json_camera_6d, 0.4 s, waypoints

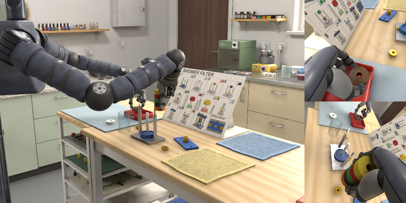R 32 13 1374, -12 97 21, -9 -23 97, 35, tips 15 21 124, 24 71 125, 7 71 125, -10 43 56, -22 42 51. L -82 26 1848, -14 95 -29, -96 -6 29, 25, tips 15 -20 124, 15 -74 125, 6 -45 63, -10 -43 56, -22 -42 51. Base. Camera 1370, -2 -97 -23
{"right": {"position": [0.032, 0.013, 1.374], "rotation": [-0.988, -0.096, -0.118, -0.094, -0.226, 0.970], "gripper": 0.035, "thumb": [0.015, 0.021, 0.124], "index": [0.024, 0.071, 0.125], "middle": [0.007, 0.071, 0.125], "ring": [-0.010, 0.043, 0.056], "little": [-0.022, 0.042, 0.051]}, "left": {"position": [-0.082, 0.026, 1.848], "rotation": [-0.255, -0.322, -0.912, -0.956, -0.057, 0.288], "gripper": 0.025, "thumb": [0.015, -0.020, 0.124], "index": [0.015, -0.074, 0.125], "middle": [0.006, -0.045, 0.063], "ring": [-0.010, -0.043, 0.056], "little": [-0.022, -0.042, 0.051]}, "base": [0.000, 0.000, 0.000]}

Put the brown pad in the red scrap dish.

{"right": {"position": [0.032, 0.013, 1.374], "rotation": [-0.988, -0.096, -0.118, -0.094, -0.225, 0.970], "gripper": 0.021, "thumb": [0.019, 0.062, 0.108], "index": [0.021, 0.048, 0.118], "middle": [0.005, 0.050, 0.116], "ring": [-0.010, 0.043, 0.056], "little": [-0.021, 0.041, 0.051]}, "left": {"position": [-0.084, 0.053, 1.856], "rotation": [-0.255, -0.322, -0.912, -0.956, -0.057, 0.288], "gripper": 0.010, "thumb": [0.015, -0.031, 0.122], "index": [0.016, -0.062, 0.123], "middle": [0.006, -0.045, 0.063], "ring": [-0.010, -0.043, 0.056], "little": [-0.022, -0.042, 0.052]}, "base": [0.000, 0.000, 0.000]}
